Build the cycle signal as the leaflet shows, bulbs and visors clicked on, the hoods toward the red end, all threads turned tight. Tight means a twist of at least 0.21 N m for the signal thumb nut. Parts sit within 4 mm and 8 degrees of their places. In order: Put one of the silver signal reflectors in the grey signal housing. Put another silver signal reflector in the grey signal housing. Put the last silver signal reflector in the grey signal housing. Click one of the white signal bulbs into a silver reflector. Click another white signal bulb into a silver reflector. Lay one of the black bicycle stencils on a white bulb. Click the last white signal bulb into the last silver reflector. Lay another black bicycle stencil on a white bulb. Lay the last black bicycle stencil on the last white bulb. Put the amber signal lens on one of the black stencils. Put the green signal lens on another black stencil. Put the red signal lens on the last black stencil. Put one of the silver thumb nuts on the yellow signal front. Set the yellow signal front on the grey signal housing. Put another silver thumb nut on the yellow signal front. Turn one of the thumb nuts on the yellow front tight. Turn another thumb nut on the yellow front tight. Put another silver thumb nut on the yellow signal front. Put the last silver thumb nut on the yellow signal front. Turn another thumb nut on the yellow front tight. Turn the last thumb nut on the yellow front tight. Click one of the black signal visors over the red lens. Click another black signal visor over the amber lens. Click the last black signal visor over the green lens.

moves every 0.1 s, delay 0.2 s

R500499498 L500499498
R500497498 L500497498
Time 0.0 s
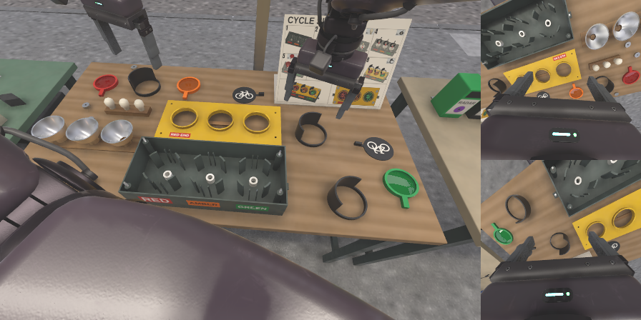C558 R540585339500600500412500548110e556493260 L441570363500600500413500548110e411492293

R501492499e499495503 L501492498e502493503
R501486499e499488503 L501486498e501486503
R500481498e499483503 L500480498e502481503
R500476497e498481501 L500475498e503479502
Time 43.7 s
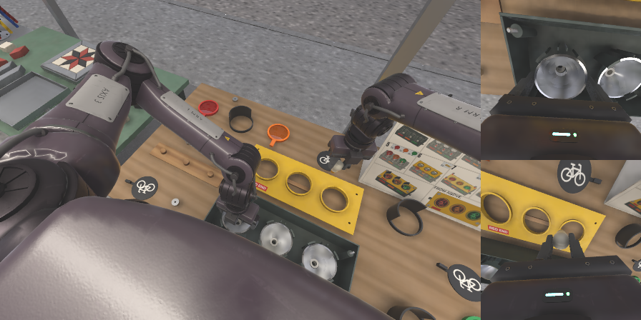C558 R577646335499600500599501490030e595549268 L496666300500600500588500452099e443561337

hold
hold
hold
hold
L499499499
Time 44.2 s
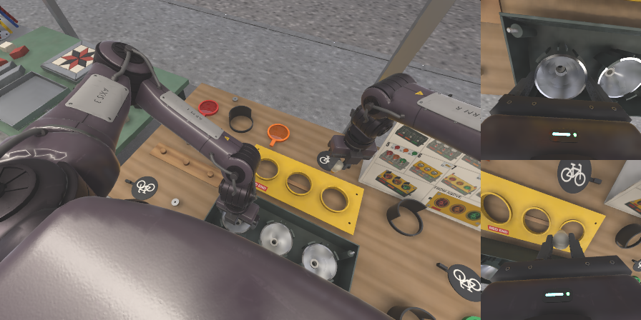C558 R576646334499600500599501490030e595549268 L496666300500600500588500452099e443561337

L498499500
L498500500
hold
L500502499
L500504499
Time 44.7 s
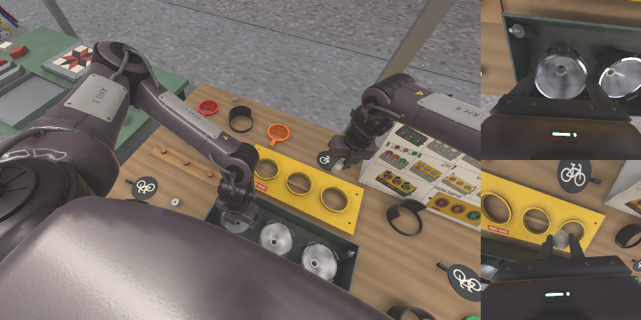C558 R577646334499600500599501490030e596549268 L496666300500600500588500452099e442561337

L500505499
L500505499
L500505498
L500505498
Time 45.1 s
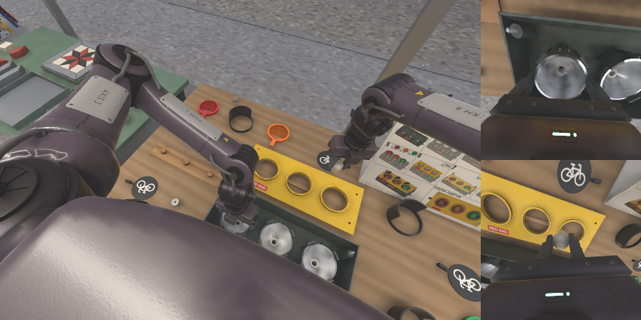C558 R576646334499600500599501490030e595549268 L496668300500600500588500452099e442563337

L500504499
L500504499
L500505499
L500505499
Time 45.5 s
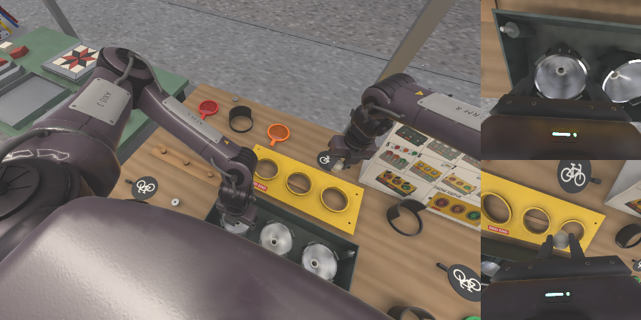C558 R576646334499600500599501490030e595549268 L496671300500600500588500452099e443564337

L500499499
hold
hold
hold
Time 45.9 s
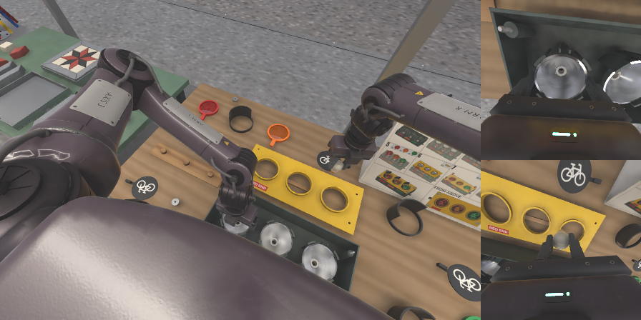C558 R577646334499600500599501490030e595549268 L496671300500600500588500452099e443564337

hold
hold
L500499498500500500511
hold
L500500499
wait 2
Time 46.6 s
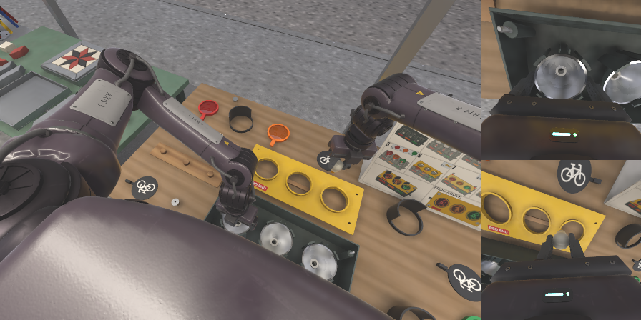C558 R577646334499600500599501490030e595549268 L496671300500600500588500452099e443564336

hold
R499499497 L500498499
R496496487500502500500 L500488499
R493492473500505500500 L500476500500500500460
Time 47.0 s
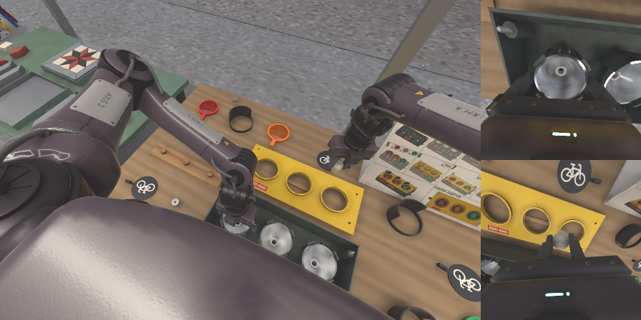C558 R576646334499600500599501490030e596549268 L496671300500600500588500452110e443564336

R489495460500506500500 L497466509500498500460
R486502451500507500500 L495462521500494500460
R485506449500508500500 L492473536500490501500
R485507450500509500500 L489489548500488501500
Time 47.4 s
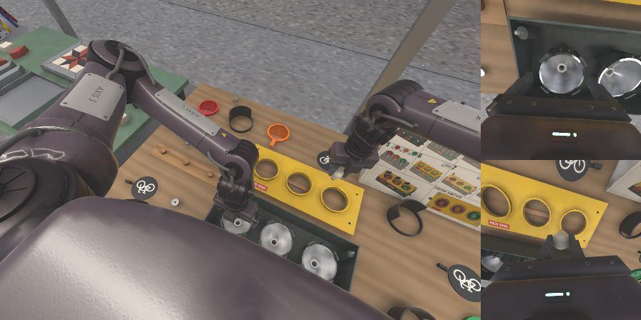C558 R572645321500600500598500482030e605549258 L495659303501600500589499454110e436556337

R485509451499509500500 L487500554500487500460
R485509451499508500500e512506482 L487504554500486500467e484493495
R485508450500508500500e510505483 L488505553501486500500
R485509449500508500500 L488505552501487500500
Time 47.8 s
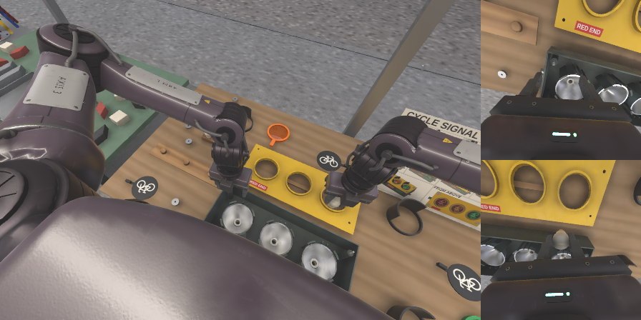C558 R566648300500600500595500469030e613552249 L491655325500600499596500472060e425552334

R486513451500508500500 L488506552500487500500
R487519453499508500500 L488505553500486500500
R489527461499506500500 L488505553501486500500
R491535471500505500500 L489505552501486500500
